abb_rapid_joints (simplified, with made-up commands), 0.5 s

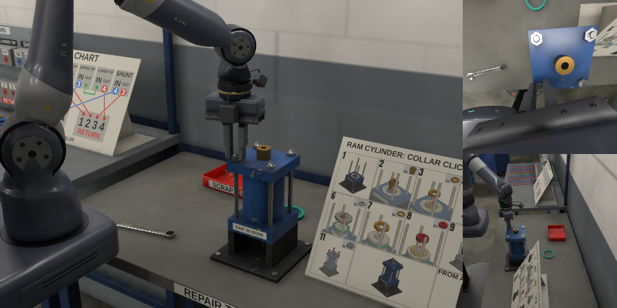R joints 38 23 97 0 60 128, 364 -241 247, 0 0 -100, 23 -97 0, 17. Torso joints 561. Base. Camera -528 -850 665, 77 53 -36, 57 -82 -2
MoveAbsJ [38.4,22.6,97.3,-0.1,60.2,128.4], v10, fine, tool0;
g_MoveTo 16.6;
Set_torso [561.2];
Set_base [0.0,0.0,0.0];

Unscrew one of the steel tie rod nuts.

MoveAbsJ [38.4,22.6,97.3,0.1,60.3,94.2], v10, fine, tool0;
g_MoveTo 11.6;
